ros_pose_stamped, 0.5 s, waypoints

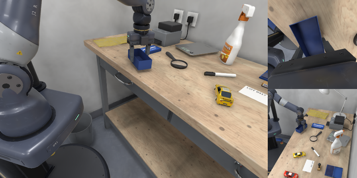R 341 394 940, 0 0 -100, 82 57 0, 63. Camera 466 -232 1224, -18 79 -59, 97 25 4
pose: {position: {x: 0.3410, y: 0.3941, z: 0.9404}, orientation: {x: -0.462, y: -0.887, z: 0.000, w: 0.000}}
gripper: {position: 0.0629}

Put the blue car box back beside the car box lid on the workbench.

pose: {position: {x: 0.2619, y: 0.5282, z: 0.9502}, orientation: {x: -0.687, y: -0.726, z: -0.001, w: 0.000}}
gripper: {position: 0.0574}
